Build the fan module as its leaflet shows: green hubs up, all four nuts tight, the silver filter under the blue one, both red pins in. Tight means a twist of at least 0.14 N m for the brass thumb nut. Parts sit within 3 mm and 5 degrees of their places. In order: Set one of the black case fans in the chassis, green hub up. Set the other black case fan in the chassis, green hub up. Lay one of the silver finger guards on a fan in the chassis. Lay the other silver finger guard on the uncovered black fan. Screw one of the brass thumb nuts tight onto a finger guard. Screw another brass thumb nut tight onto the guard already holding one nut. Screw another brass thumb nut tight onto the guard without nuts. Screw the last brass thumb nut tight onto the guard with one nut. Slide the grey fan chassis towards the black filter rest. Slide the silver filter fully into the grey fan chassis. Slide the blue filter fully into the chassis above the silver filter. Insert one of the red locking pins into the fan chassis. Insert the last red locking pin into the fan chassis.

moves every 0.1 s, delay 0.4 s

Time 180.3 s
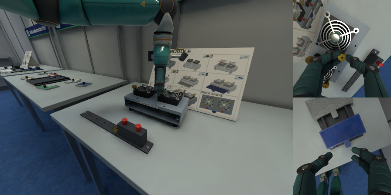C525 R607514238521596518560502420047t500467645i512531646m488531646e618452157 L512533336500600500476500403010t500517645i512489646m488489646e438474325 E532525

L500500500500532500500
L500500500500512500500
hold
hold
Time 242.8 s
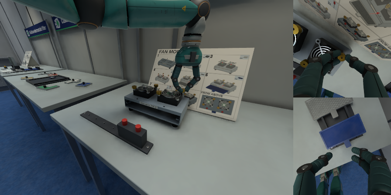C525 R607515238521596518560502420047t500467645i512531646m488531646e618452157 L537534342500600500597500477009t500515646i512489646m488489647e465476321 E532525

L499500500500555501500t500492497i500504499m500506498e500501500
L499500500500555501500t500491496i500505498m500507497
L499500500500555501500t500491497i500504498m500506498
L499500501500555500500m500507498
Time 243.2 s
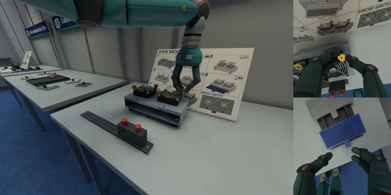C525 R607515238521596518560502420047t500467645i512531646m488531646e618452157 L537534342500600500558500418009t500515646i512489646m488489647e465475321 E532525

L499500501500555500500t500492497i500505498
L500500501500555500500t500491496
L500500501500555501500t500490496i500506498m500508497
L500500501500551501500t500491496i500505498m500507497
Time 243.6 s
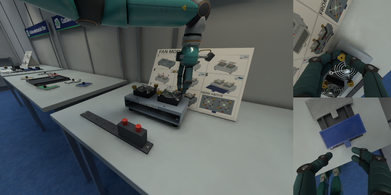C525 R607515238521596518560502420047t500467645i512531646m488531646e618452157 L537533342500600500469500405010t500515646i512488646m488488647e465475321 E532525

L500500500500532500500t500490496i500506498m500508497
L500499500500512500500t500489496i500507498m500509497
Lt500492497i500505498m500507497
hold
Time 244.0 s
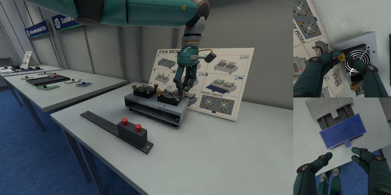C525 R607515238521596518560502420047t500467645i512531646m488531646e618452157 L537534342500600500410500456010t500515645i512488646m488488647e465474322 E532525

Lt500494498i500504499m500505498
L501500500500499500500t500498499i500501499m500502499
L501500500500496499500t500501500i500499500m500499500
L500500500500488499500t500502500i500498500m500498500
L500500500500477500500t500503500i500496500m500497500
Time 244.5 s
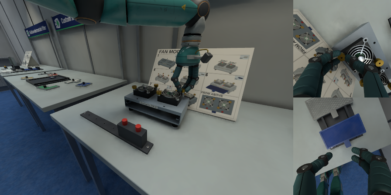C525 R607515238521596518560502420047t500467645i512531646m488531646e618452157 L537533342500600500406500466010t500515646i512488646m488488647e465474322 E532525

L500500500500463500500t500504500i500495500m500496500
L501500500500452500500t500505500i500492500m500493500
L500500500500447500500i500494500
L500500500500446499500t500501499
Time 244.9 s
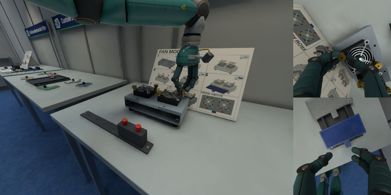C525 R607514238521596518560502420047t500467645i512531646m488531646e618452157 L537533342500600500411500454014t500518646i512487646m488486647e465474322 E532525

L500500500500445499500
L500500500500445500500m500500499
L500500500500446500500
L500500500500446499500
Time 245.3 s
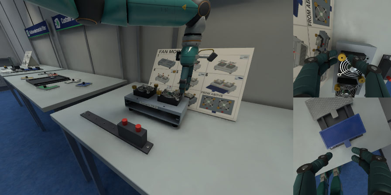C525 R607515238521596518560502420047t500467645i512531646m488531646e618452157 L537533342500600500463500407026t500522646i512480646m488480647e465474321 E532525

L500500500500446499500e500506499
L500500500500445500500
L500501500500445500500
L500500500500446499500
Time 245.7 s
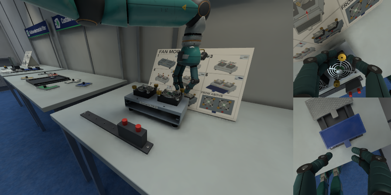C525 R607515238521596518560502420047t500467645i512531646m488531646e618452157 L537533342500600500543500410025t500522645i512479646m488480646e465475321 E532525

L500500500500446499500
L500500500500445500500
L500500500500445500500
L500500500500446499500
